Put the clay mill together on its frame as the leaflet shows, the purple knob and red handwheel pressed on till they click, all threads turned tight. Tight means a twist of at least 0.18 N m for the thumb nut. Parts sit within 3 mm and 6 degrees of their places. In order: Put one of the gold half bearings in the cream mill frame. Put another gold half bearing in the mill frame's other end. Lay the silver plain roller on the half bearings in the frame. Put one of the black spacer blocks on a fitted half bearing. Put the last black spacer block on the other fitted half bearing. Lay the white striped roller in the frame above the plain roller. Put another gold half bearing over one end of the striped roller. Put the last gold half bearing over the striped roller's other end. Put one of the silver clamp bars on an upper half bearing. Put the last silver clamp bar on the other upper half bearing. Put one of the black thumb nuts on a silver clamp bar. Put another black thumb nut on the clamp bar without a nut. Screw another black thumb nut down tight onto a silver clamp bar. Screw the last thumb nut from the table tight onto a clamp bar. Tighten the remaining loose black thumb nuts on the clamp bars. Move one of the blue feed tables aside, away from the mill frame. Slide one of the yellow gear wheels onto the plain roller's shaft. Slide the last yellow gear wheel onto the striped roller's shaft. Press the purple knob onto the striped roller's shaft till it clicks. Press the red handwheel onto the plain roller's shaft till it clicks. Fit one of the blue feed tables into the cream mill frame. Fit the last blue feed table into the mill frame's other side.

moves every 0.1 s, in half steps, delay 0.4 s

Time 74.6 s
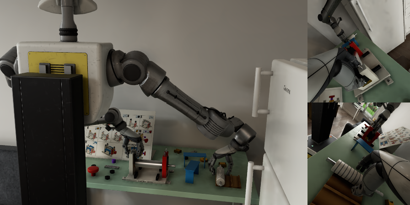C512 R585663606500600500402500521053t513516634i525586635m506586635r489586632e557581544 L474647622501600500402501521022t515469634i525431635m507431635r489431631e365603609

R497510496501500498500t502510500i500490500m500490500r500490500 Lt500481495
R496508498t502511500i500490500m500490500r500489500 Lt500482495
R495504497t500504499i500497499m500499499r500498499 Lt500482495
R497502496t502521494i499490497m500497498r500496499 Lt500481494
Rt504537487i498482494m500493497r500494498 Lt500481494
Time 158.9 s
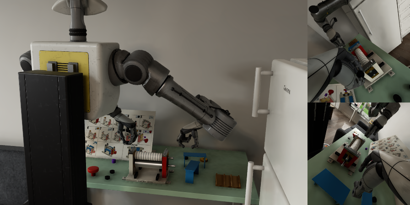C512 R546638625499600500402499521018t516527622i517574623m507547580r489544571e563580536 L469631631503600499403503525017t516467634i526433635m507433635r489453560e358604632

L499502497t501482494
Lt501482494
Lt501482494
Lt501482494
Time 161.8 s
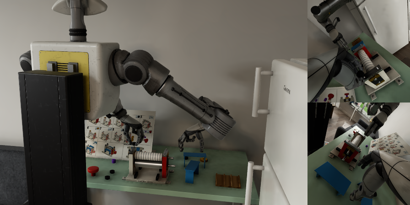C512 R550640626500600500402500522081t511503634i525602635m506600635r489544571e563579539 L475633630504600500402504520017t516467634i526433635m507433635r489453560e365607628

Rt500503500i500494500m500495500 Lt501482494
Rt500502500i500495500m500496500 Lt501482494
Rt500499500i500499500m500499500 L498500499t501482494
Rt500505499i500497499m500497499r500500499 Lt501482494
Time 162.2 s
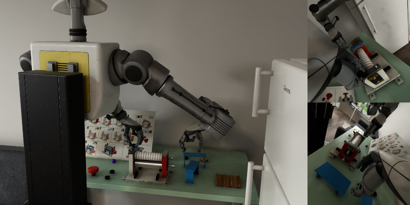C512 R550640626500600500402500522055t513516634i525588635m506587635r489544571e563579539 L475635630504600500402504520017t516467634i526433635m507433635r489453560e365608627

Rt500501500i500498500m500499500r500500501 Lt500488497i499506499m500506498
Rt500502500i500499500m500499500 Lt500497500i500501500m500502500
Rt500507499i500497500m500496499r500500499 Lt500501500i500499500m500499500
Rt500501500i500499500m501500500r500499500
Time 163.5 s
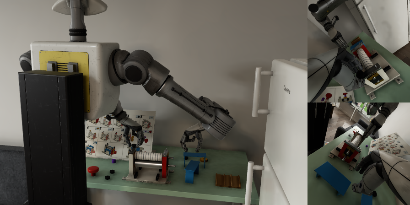C512 R550640626500600500402500522039t514523634i525578635m507578636r489543572e563579539 L475635630504600500402504520032t515474634i526426635m507425635r489455563e365608627

R475482496500496500500
R456468492500492500500 L496496498
R438454489500488500500
R425444487499484502500 L496492498r500500501
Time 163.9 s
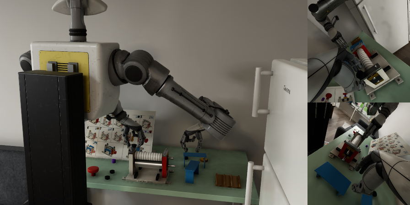C512 R550640626500600500402500522039t514523634i525578635m507578636r489543572e563579539 L475635630504600500402504520038t514476634i526423635m507422636r489456570e365608627

R417438485499482502500 L498482499
R413440485499480502500 L493470501
R407450484499480502500 L479464505
R400464483498478504500 L458466511
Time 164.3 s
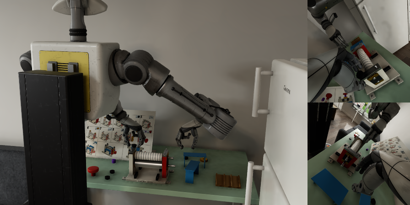C512 R542634625500600500401500516039t514523634i525578635m507578636r489543572e563579538 L475635630504600500402504520038t514476634i526422635m507422636r489456571e365608627

R396480483498478504500 L428476520
R391492482499478502500e472530535 L404486526499500502500
R390498481499478502500e468534538 L395492530501500503500e407472500
R392498481501476503500e468532542 L395498530501500503500e405470494
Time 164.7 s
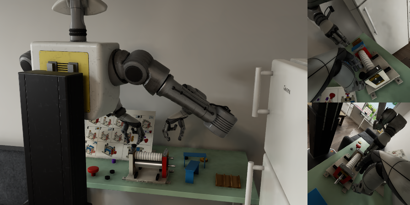C512 R524622622500600500400500502039t514523634i525578635m507578636r489543572e564578540 L473630630505600500402504520038t514476634i526422635m507422636r489456572e364606629

R395498480501476503500e464532546 L398510529500500504500
R397500481499478502500 L399522532
R397502481499478502500 L402534534
R399512482499478502500 L408540532499500502500
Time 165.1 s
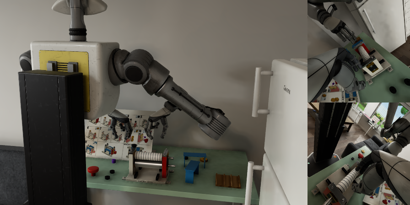C512 R498620618499600499401499484039t514523634i525578635m507578636r489543572e557585549 L453626637504600501402504519038t514476634i526422635m507422636r489456572e341600629

R408536485499480502500 L413542531500500504500
R419558486501482503500 L420538530
R432574486501486503500 L436532522e458472484
R441582487501488503500 L456522515e473482488
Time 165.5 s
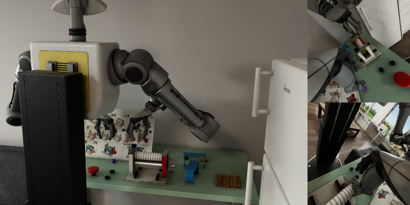C512 R479620614499600499405498469039t514523634i525578635m507578636r489543572e551590557 L434630643502600500402502520038t514476634i526422635m507422636r489456572e326593626

R444584486501488503500 L479510505e489492494
R444586486502488501500
R445586489502488501500e445532500 L501498498
R451578490502488501500
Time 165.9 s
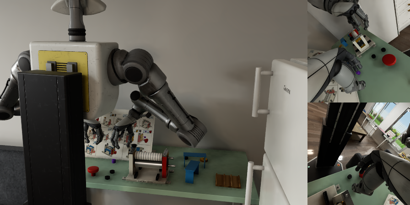C512 R459634611498600498411497455039t514523634i525578635m507578636r489543572e536599563 L415639650501600500402501520038t514476634i526422635m507422636r489456572e311584621

R462564491502492501500
R476552494502496501500
R489540494502498501500
R498528495
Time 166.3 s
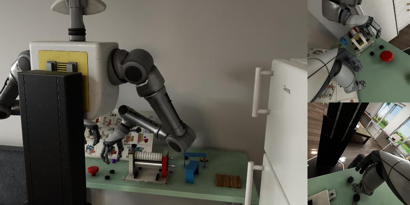C512 R448651609497600497415497448039t514523634i525578635m507578636r489543572e528605563 L414640650501600500402501520038t514476634i526422635m507422636r489456572e311584621

R500514496
R501502498
hold
R501498498
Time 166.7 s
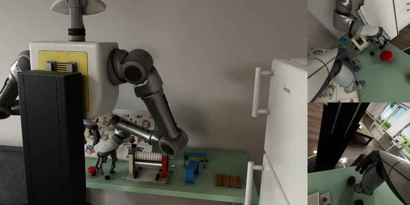C512 R442663608497600497417496444039t514523634i525578635m507578636r489543572e521608563 L414640650501600500402500520038t514476634i526422635m507422636r489456572e311584621

hold
hold
R504500497 L505498496
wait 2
R502500496m500499500
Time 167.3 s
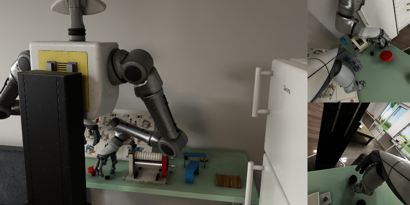C512 R442665608497600498417496444039t514523634i525578635m507578636r489543572e521608563 L414640650501600500402500520038t514476634i526422635m507422636r489456572e311584621

R503508495t501504500i500497500m500496500
R503516495502498501500t501507500i500493500m500492500
R503518495t502509500i500490500m500490500
R502514496t502510500i500489500
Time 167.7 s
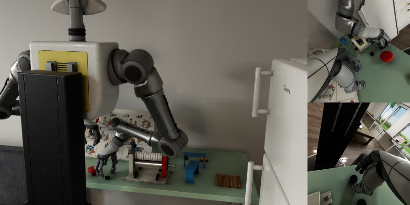C512 R442665608497600498417496444039t514523634i525578635m507578636r489543572e521608563 L414640650501600500402500520038t514476634i526422635m507422636r489456572e311584621

R502508496t501505500i500495500m500495499
Rt500499500i500499500m500499500
Rt500506498i499497498m500496498r500500498
Rt501514495i499493497m500493497r500500497
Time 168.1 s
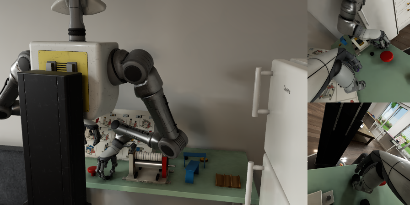C512 R443669607497600498418496443020t516532634i526568636m507568636r489543572e521608562 L414640650501600500402500520038t514476634i526422635m507422636r489456572e311584621

Rt501513496i499494498r500500497
Rt501512497i499493499r500500497
R501496498t501511497r500500497 L505500496500502500500t500501500i500499500m500499499
R506478497500502500500t501512497i499493498r500500497 L517508484500508500500m500499499
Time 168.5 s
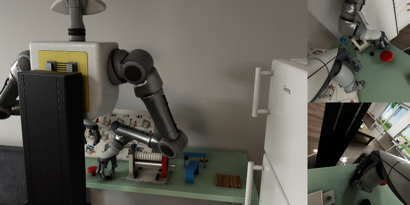C512 R443669607497600498418497443018t516533634i526567635m507567635r489543570e521608562 L414640650501600500402500520038t514476634i526422635m507422636r489456572e311584621

R514456494500504500500t501512497r500500497 L534518471500514500500m500499500
R539442487500510500500t501512497r500501497e537492474 L553530456500522500500
R563438480500518500500t501514496i498493498m500493498r500501497 L565538446500530500500
R578438474500524500500t501516495i498492498r500501497 L573542440498534499500
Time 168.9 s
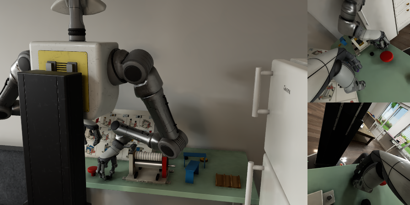C512 R443668607497600498418497444017t516533634i526567636m507566635r489544566e521608562 L415640650501600500402501521038t514477634i526422635m507422635r489456572e311584621

R583436472499526502500t501518494i498491497m499492497r500501498 L577544437499534497500
R585434473499526502500t501518494 L575544436499534497500
R587434474498526499500t501518494r500502499 L571544440499534497500
R590440485498526499500t501517495e561456442 L558540452499528497500e570530506
